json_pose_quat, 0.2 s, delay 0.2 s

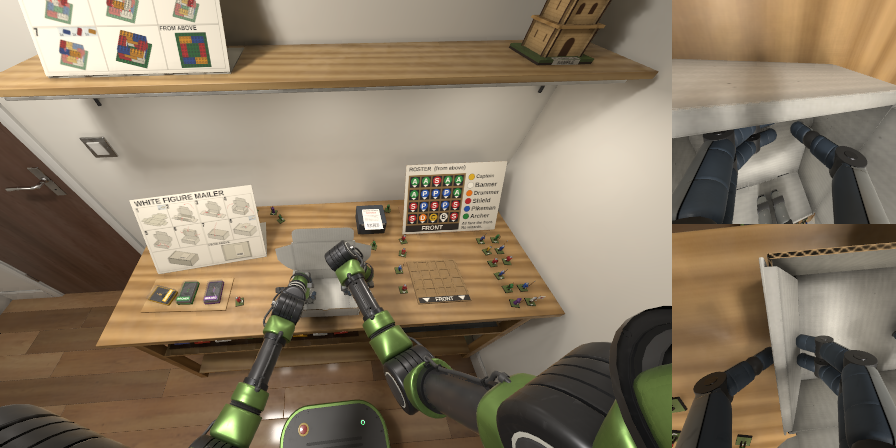R 510 -118 37, 1 6 -100, 4 100 6, 19, tips 0 -16 141, 12 21 144, -12 21 145. L 533 46 26, 34 -22 -92, 93 -5 35, 14, tips 0 16 146, 12 -15 147, -12 -15 147. Base. Head -5 50. Camera 107 -8 894, 64 -6 -76, -10 -100 0
{"right": {"position": [0.510, -0.118, 0.037], "rotation": [0.002, 0.022, 0.999, 0.032], "gripper": 0.019, "thumb": [0.000, -0.016, 0.141], "index": [0.012, 0.021, 0.144], "middle": [-0.012, 0.021, 0.145]}, "left": {"position": [0.533, 0.046, 0.026], "rotation": [0.200, 0.721, 0.662, 0.050], "gripper": 0.014, "thumb": [0.000, 0.016, 0.146], "index": [0.012, -0.015, 0.147], "middle": [-0.012, -0.015, 0.147]}, "base": [0.000, 0.000, 0.000], "head": [-0.096, 0.869]}

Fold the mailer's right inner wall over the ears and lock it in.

{"right": {"position": [0.510, -0.112, 0.024], "rotation": [-0.002, 0.022, 1.000, -0.021], "gripper": 0.008, "thumb": [0.000, -0.010, 0.141], "index": [0.012, 0.015, 0.144], "middle": [-0.012, 0.014, 0.144]}, "left": {"position": [0.530, 0.047, 0.015], "rotation": [0.197, 0.720, 0.664, 0.045], "gripper": 0.030, "index": [0.012, -0.046, 0.152], "middle": [-0.012, -0.016, 0.147]}}
